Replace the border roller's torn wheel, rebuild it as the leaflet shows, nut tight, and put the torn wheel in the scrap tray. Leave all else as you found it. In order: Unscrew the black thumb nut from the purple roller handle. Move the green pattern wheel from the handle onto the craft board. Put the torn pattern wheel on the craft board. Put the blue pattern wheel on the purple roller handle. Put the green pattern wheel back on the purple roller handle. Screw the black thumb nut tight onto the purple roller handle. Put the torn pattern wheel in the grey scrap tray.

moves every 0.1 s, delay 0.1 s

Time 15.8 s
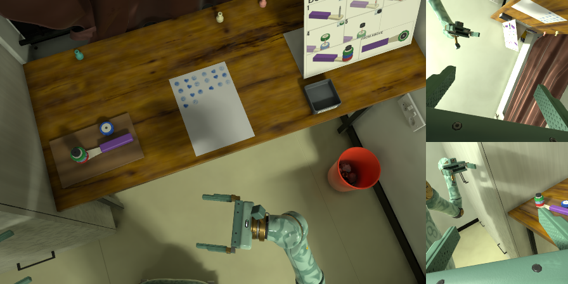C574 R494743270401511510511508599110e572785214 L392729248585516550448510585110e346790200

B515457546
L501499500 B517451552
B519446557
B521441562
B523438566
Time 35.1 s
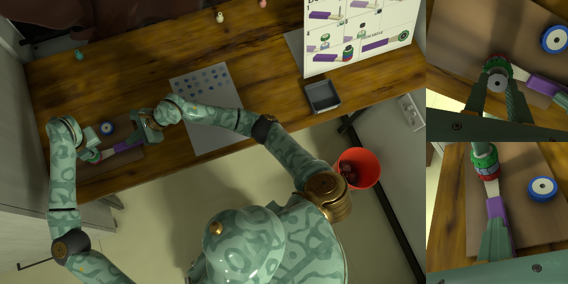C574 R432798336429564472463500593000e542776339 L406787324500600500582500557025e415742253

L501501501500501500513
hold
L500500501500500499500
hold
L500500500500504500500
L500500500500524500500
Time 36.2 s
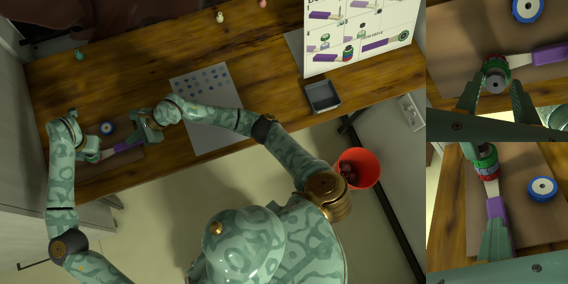C574 R432798336429564471463500593000e542776339 L406787324500600500599500484038e414739252

L500500500500556500500
L500499501500555499500
L499500500500555499500
L500500500501555500500
L500500500501555500500e499497499
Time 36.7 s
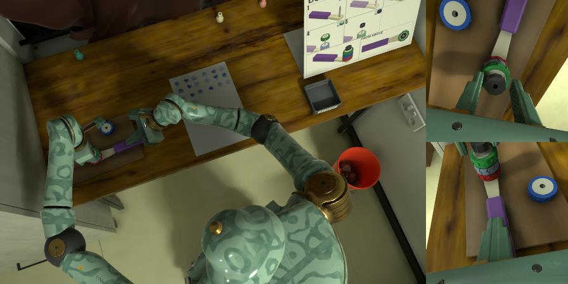C574 R432798336429564471463500593000e542776339 L406787324501600500536499407038e414735252

L500500500500556500500
L500500501500556500500
L500499501500556500500
L499500500500555499500
L499500500500555499500
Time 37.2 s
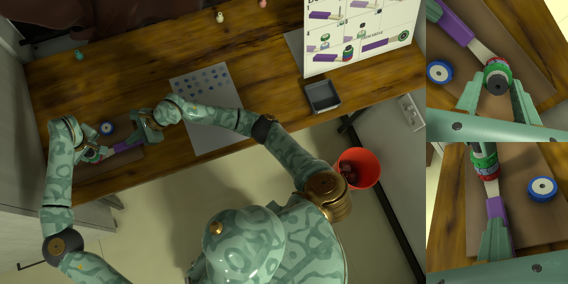C574 R432798336429564472463500593000e542776339 L406787324500600500437500422038e414732252

L499500500501555500500
L500500500501556500500
L500500501500555500500
L500500501500554500500
L500500500500555499500
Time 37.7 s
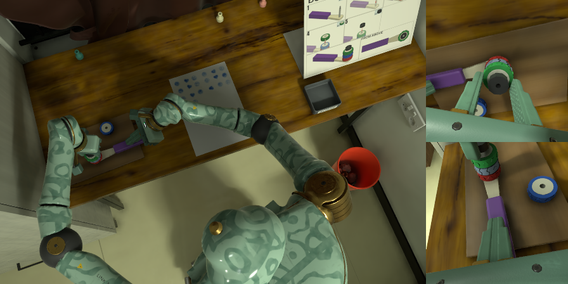C574 R432798336429564472463500593000e542776339 L406787324499600500401500516038e414728253

L500500500500555499500
L500500501500556500500
L500500501500556500500
L500500500500555499500
L500500500500552499500
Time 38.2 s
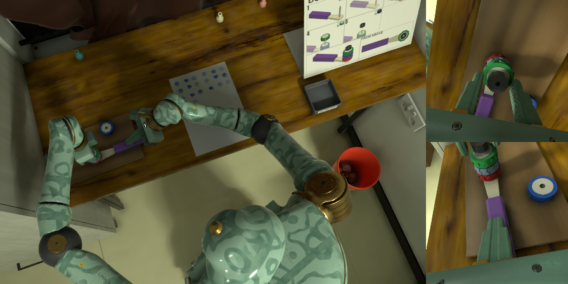C574 R432798336429564471463500593000e542776339 L406787324499600500464500593038e414726253

L500500501500534500500
L501500503500516500500
L500500502500506500500
hold
hold
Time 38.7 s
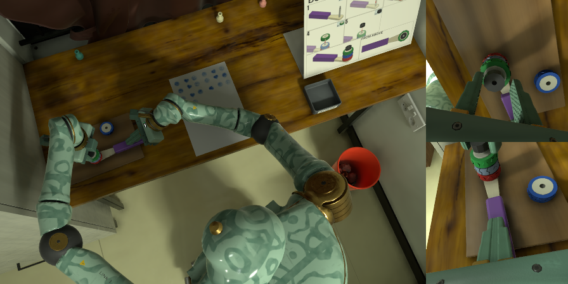C574 R432798336429564471463500593000e542776339 L406787325500600500519500598038e415725254

L500500500500499500476
hold
hold
hold
L500500500500497500500
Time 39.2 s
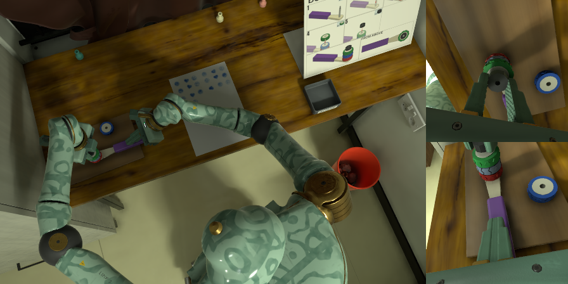C574 R432798336429564471463500593000e542776339 L406787325500600500518500598025e415725254

L500500500500478500500
L500500500500459500500e499505501
L500500500500450500500
L500500499500448500500
L500500499499448500500
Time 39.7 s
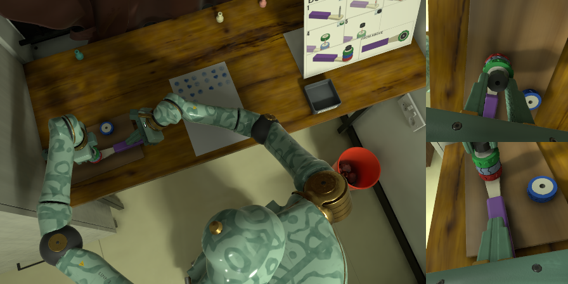C574 R432798336429564471463500593000e542776339 L406787325500600500468499595025e415726253

L500500499499448500500
L500500499500448500500
L501500499500448500500
L501500499499448500500
L501500500499448500500e500508501
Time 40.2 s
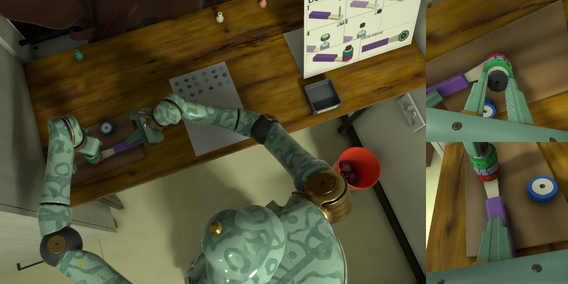C574 R432798336429564471463500593000e542776339 L406787324499600500401499516025e414728253

L501500500499448500500
L502500501500448500500
L502500501500448500500
L503500501500449500500
L503500501500448499500
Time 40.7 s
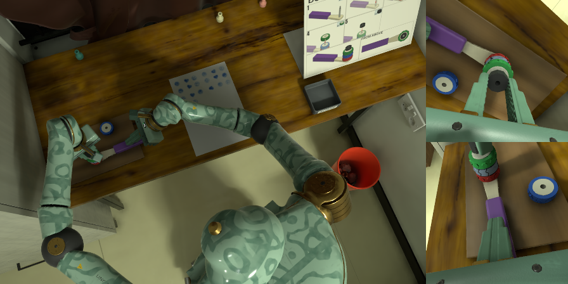C574 R432798336429564471463500593000e542776340 L405787324499600500432500426025e414731253

L503500501500448499500
L504500502500449499500
L504500502500448500500
L504500502500448499500
L504500502500449499500
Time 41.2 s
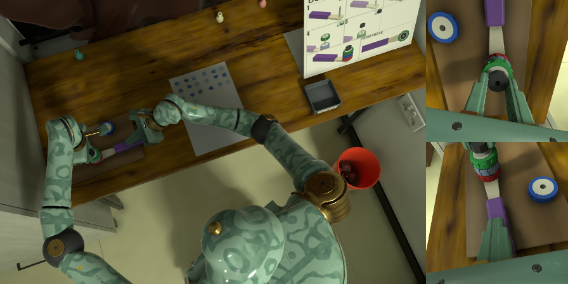C574 R432798336429564471463500593000e542776340 L405787324499600500524500403025e414734252

L505500502500449499500
L505500502500449499500
L504500502500448499500
L504500502500448499500e503511502
L503500501500449499500
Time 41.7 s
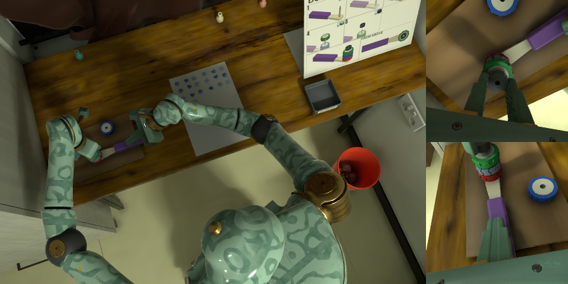C574 R432798336429564472463500593000e542776340 L405787324499600500594501465025e414737253

L503500501500448499500
L503500501500448499500
L502500501500451500500
L501500501500470500500
hold
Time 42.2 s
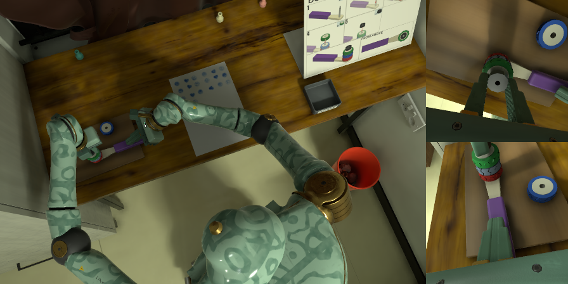C574 R432798336429564472463500593000e542776339 L406787324499600500584500554025e415742253

hold
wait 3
L500501501
hold
hold
L500501501500500499513
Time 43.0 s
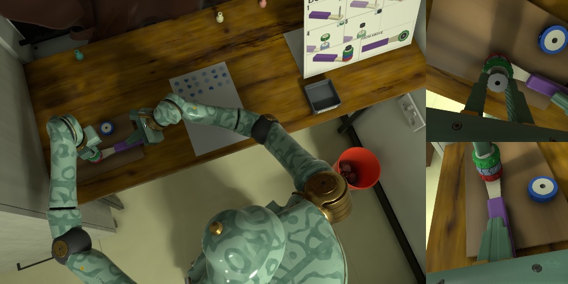C574 R432798336429564472463500593000e542776339 L406787324499600500583500556025e415742253

hold
hold
hold
L499500500500512500500
L499500500500534500500
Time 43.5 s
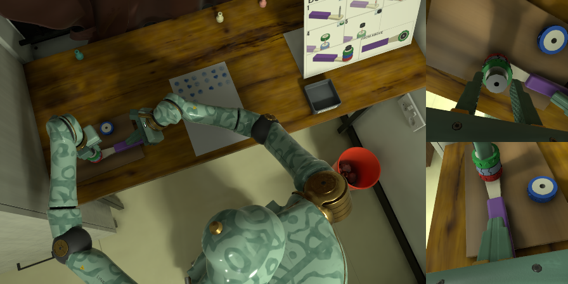C574 R432798336429564471463500593000e542776339 L406787325500600500583500556038e415742254

L499500500500550500500
L500499500501556500500
L500500500501556500500
L500500501500555500500
L500500501500555500500
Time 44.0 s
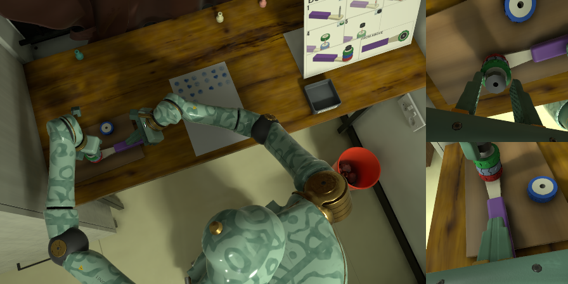C574 R432798336429564471463500593000e542776339 L406787324500600501596500473038e414738253

L500500501500555499500
L500500500500555499500
L500500500500556500500
L500499500501556500500
L500500501501556500500
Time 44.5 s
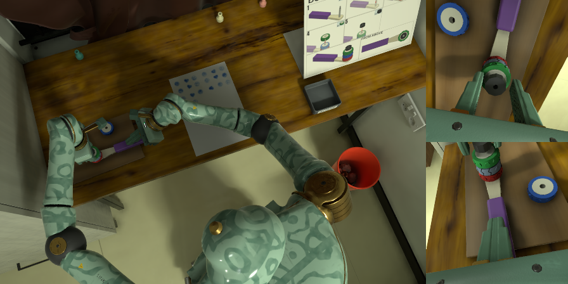C574 R432798336429564471463500593000e542776339 L406787325500600500526500403038e414734253

L499500501500554500500
L499500500500555500500
L500500500500556499500
L500500500500556499500e500498500
L500500501500555500500
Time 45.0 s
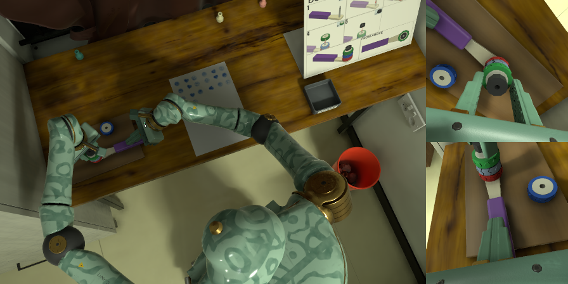C574 R432798336429564471463500593000e542776339 L406787325500600500437500422038e414731253

L500500501500555500500
L500499501500555499500
L500500500501555499500
L500501500501556500500
L499500500500556500500
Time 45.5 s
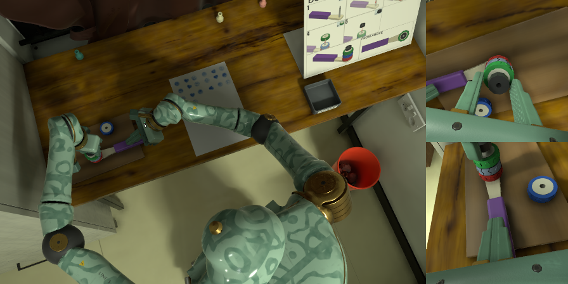C574 R432798336429564471463500593000e542776340 L406787325500600499401500516038e415729254

L500499501500555500500
L500500501500555499500
L500501500500555499500
L500500500500556500500
L500500501500545500500
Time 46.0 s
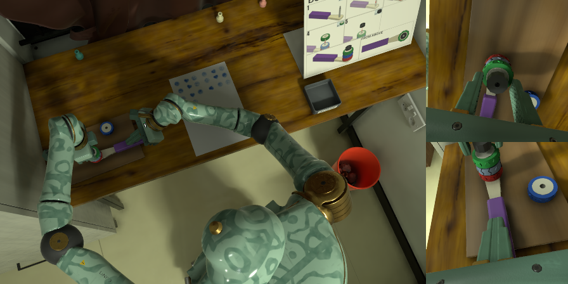C574 R432798336429564471463500593000e542776340 L406788325500600500474500597038e415726254

L500500503500525500500
L500500503500509500500
L500500502500503500500
hold
L500500500
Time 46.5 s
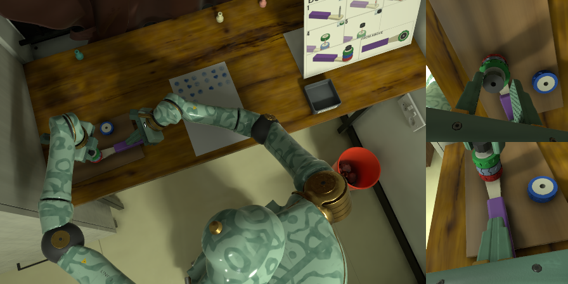C574 R432798336429564471463500593000e542776340 L406788326500600500519500598038e416725255

L500500500500499500476
hold
hold
hold
L500500500500489500500
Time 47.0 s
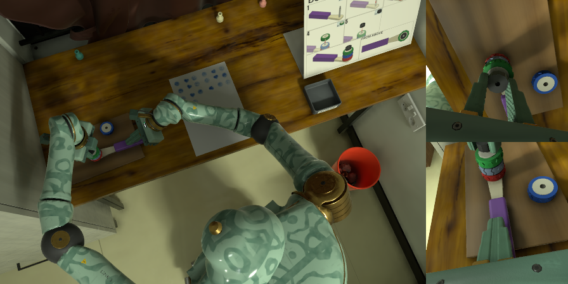C574 R432798336429564471463500593000e542776340 L406788326499600500518500598025e416725255

L500500500500468500500
L500500500500453499500
L500500499499449499500
L500500499499448500500
L500500499499447500500e500506499
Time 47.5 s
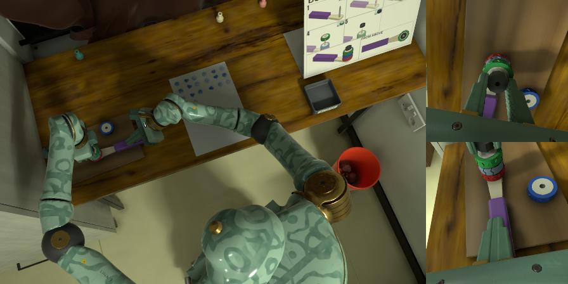C574 R432798336429564471463500593000e542776340 L406788326500600500459500591025e416726255

L501500499500448500500
L501500499500449500500
L501500499499448500500
L501500499499447499500
L501500500500449500500
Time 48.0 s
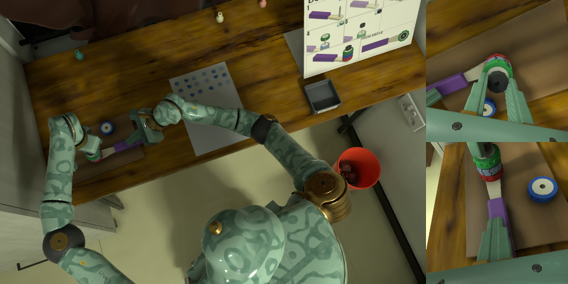C574 R432798336429564471463500593000e542776339 L406787326499600500401499515025e415729255

L501499500500449500500
L502499500500448499500
L502499500500448500500
L502499501499448500500
L503500501500448499500e500508501
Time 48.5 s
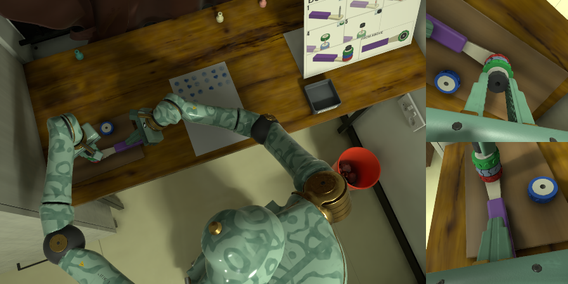C574 R432798336429564471463500593000e542776339 L405787325499600500432500427025e415731254

L503500501500448499500
L503500501500449499500
L503499502500449500500
L504499501500449500500
L504500501500449499500
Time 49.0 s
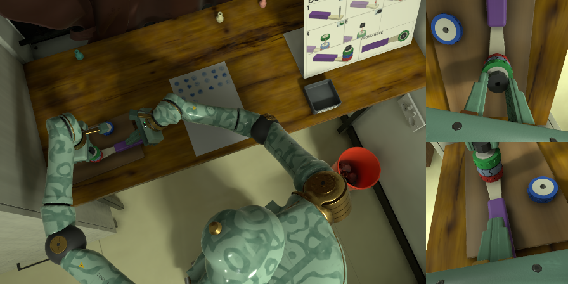C574 R432798336429564471463500593000e542776339 L405787325499600500524500403025e415734254

L503500501500448499500
L503500502500448499500
L503499502500449499500
L503499501500448500500e502510501
L502499501500448500500
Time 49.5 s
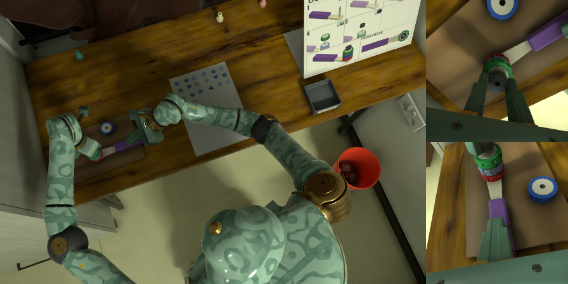C574 R432798336429564472463500593000e542776339 L405787325500600500594500465025e415737254

L502500501500448499500
L501500500500448499500
L501499500500460500500
L500499500500481500500
L500499500
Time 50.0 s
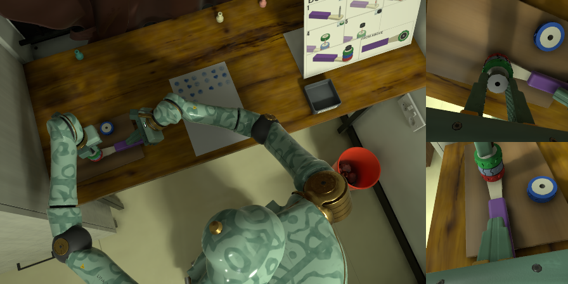C574 R432798336429564472463500593000e542776339 L406787326499600501585500553025e416741254

hold
hold
L500499500500500500513
hold
hold
hold
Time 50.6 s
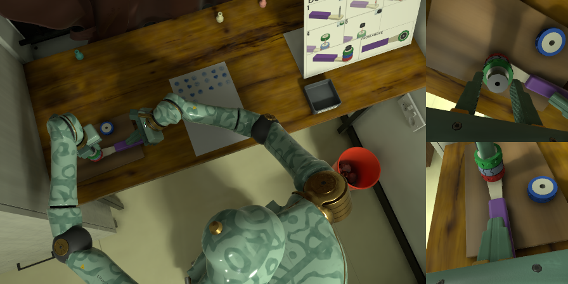C574 R432798336429564472463500593000e542776339 L406787326499600501582500557038e416741254

L500500500499513499500
L500500500500535499500
L500500500500550500500
L500500500500554500500
L500500501500555499500
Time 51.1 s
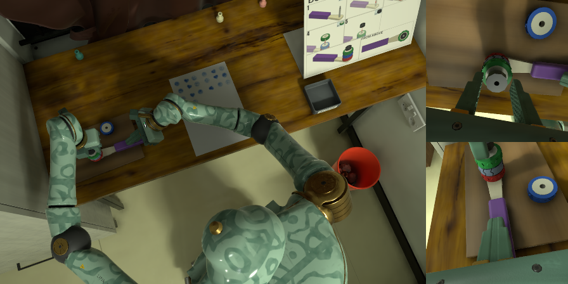C574 R432798336429564471463500593000e542776339 L406787325500600500599500515038e415739254

L499500501500556499500
L500500501501555500500
L500500500501555500500
L500500500500555500500
L500500500500555500500
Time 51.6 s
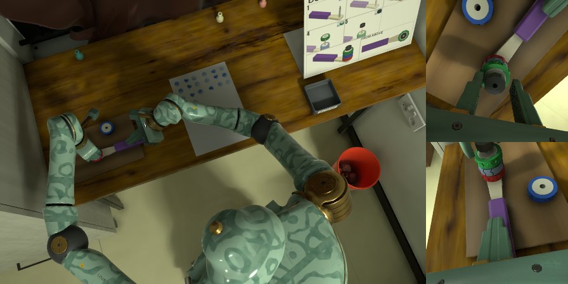C574 R432798336429564471463500593000e542776339 L406787326500600500563500422038e415735254

L500500500500556499500
L499500500500556499500
L500500501500555500500
L500500501501555500500
L500499501501555499500
